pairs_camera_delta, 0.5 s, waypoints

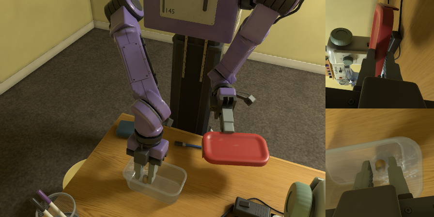R -47 181 739, -9 85 53, -92 -27 28, 27. L 181 64 760, -5 79 -61, -1 61 80, 16. Camera 652, 2 -76 -65

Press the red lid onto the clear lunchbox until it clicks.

R: position x=+12 y=-76 z=-79 rotation rx=-7.9 ry=-2.1 rz=+2.2 grip=-19 | L: position x=-50 y=+6 z=-8 rotation rx=+1.0 ry=+4.0 rz=+3.4 grip=-3
